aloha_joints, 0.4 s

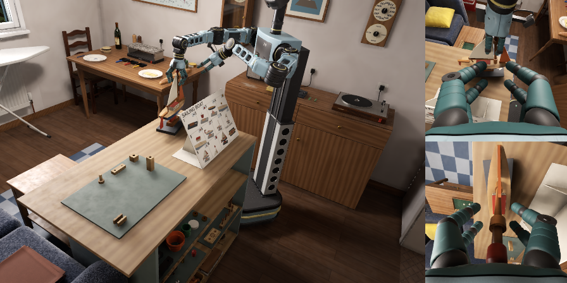R joints 91 -2 -92 35 -87 82 73, 625 -20 270, 10 8 -99, -80 59 -3, 49, tips 19 -33 131, 19 33 131, -19 33 131, -19 -33 131. L joints 85 54 -76 128 -116 61 -45, 494 65 381, 59 -46 -67, -58 -81 5, 30, tips 19 23 131, 19 -23 131, -19 -23 131, -19 23 131. Torso joints 898. Base. Camera 941 1607 924, -28 -79 -54, -96 28 8
[1.483, 0.950, -1.331, 2.234, -2.024, 1.057, -0.793, 0.27, 0.019, 0.023, 0.131, 0.019, -0.023, 0.131, -0.019, -0.023, 0.131, -0.019, 0.023, 0.131, 1.590, -0.030, -1.613, 0.612, -1.517, 1.435, 1.275, 0.44, 0.019, -0.033, 0.131, 0.019, 0.033, 0.131, -0.019, 0.033, 0.131, -0.019, -0.033, 0.131, 0.898, 0.000, 0.000, 0.000]

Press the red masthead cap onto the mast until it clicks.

[1.483, 0.950, -1.331, 2.230, -2.023, 1.055, -0.797, 0.27, 0.019, 0.023, 0.131, 0.019, -0.024, 0.131, -0.019, -0.022, 0.131, -0.019, 0.022, 0.131, 1.572, -0.047, -1.618, 0.582, -1.522, 1.419, 1.263, 0.45, 0.019, -0.033, 0.131, 0.019, 0.033, 0.131, -0.019, 0.033, 0.131, -0.019, -0.033, 0.131, 0.898, 0.000, 0.000, 0.000]
